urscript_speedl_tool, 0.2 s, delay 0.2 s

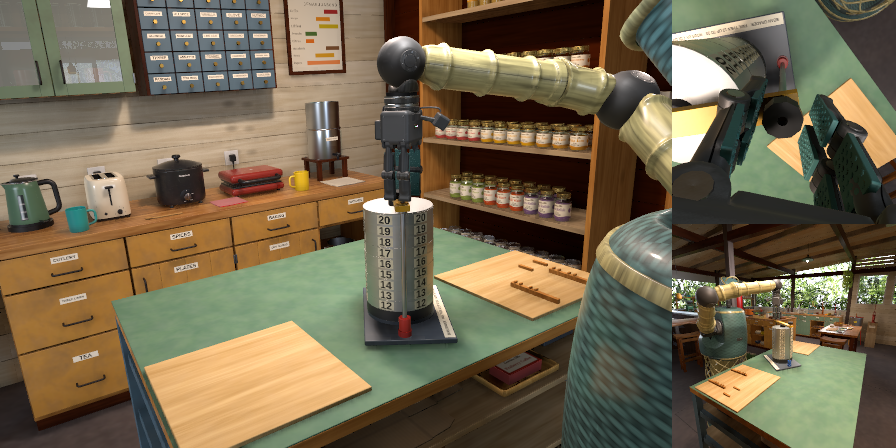R 117 201 933, -1 100 -1, -48 -1 -88, 41. Camera 529, -2 27 96, 100 6 0

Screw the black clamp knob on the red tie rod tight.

speedl(in_tool([0.000, 0.002, 0.003, 0.00, 0.00, -0.02]), a=5)
rq_move(162)
